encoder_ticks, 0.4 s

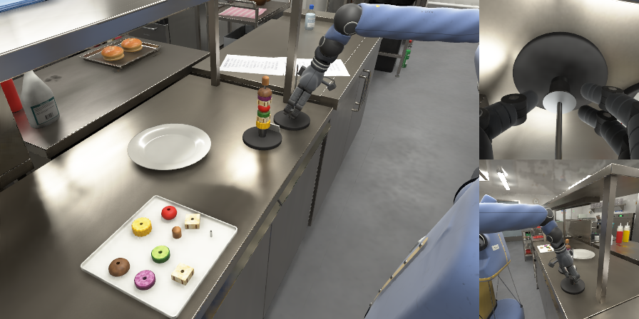R joints 130 61 -120 111 -68 10 26, 776 -402 929, 34 15 -93, -41 91 1, 49, tips 0 -37 176, 15 35 178, -15 35 178. Torso joints 479. Base. Camera 55 542 1552, 59 -55 -59, -68 -74 1
3522,2747,678,3309,1274,2159,2343,49,0,-37,176,15,35,178,-15,35,178,479,0,0,2048

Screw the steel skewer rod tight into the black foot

3520,2755,671,3276,1296,2231,2144,50,0,-37,176,15,35,178,-15,35,178,480,0,0,2048
